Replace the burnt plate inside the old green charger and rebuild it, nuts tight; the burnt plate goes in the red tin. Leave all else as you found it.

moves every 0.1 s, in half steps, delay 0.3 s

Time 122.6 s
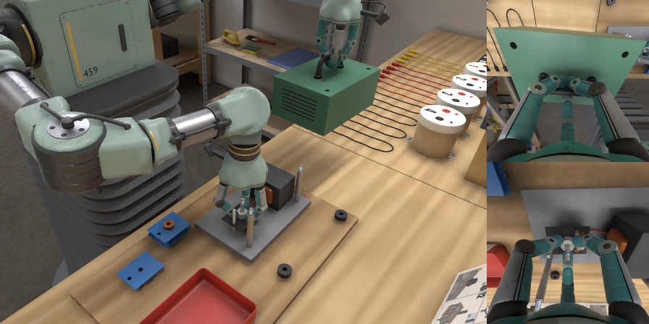C537 R503642399500600500594500534017t500483645i514508645m486508645e441580364 L552584459500600500484500401000t500504646i505495646m495496647e532537526

R496466500
R496462500
R497462499
R496462500
R496462500
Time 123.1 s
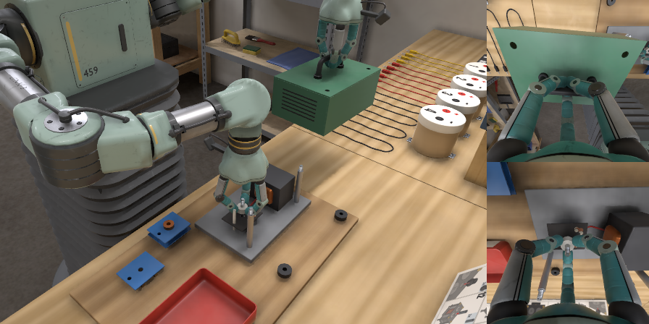C537 R503638399500600500594500534017t500483645i514508645m486508645e442578363 L552584459500600500484500401000t500504646i505495646m495496647e532537526

R496462502
R481464485
R453464459
R426476431
R413498417
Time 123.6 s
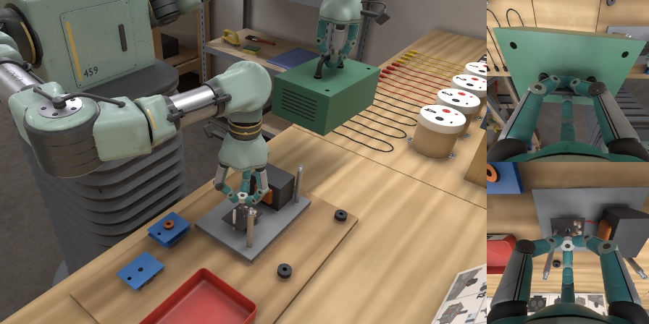C537 R503630399500600500594500534017t500483645i514508645m486508645e441572363 L552584459500600500484500401000t500504646i505495646m495496647e532537526

R415526418
R425554429
R444576446
R464592467
R482586483
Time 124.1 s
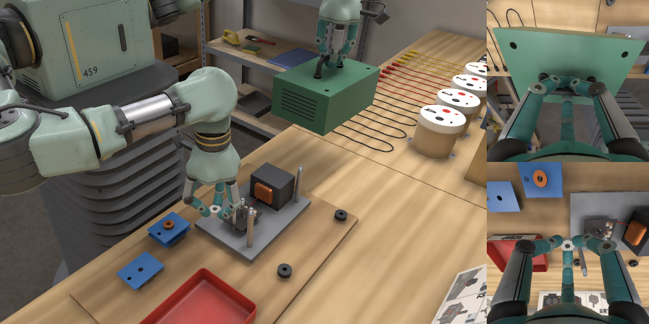C537 R487631383501600500594499534017t500483645i514508645m486508645e424573350 L552584459500600500484500401000t500504646i505495646m495496647e532537526

R490568494
R496540497
R496520500
R498508501
hold
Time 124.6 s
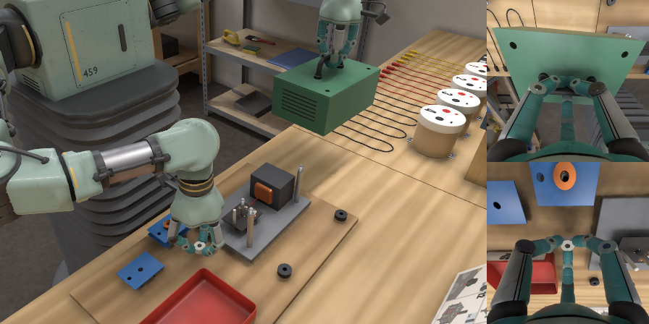C537 R482648378500600501594500534017t500483645i514508645m486508645e419583348 L552584459500600500484500401000t500504646i505495646m495496647e532537526

hold
hold
hold
hold
R496506500
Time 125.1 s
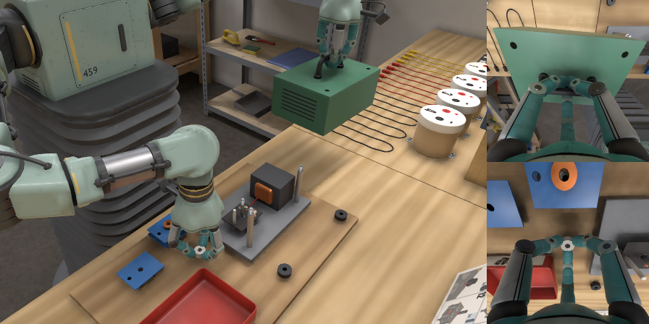C537 R483649378500600500594500534017t500483645i514508645m486508645e419584348 L552584459500600500484500401000t500504646i505495646m495496647e532537526

R497514499
R497518499
Rt500503499i496497498m505498498
R496504502t500501499i499499499m502499499
Rt500499500i501500500m499500500
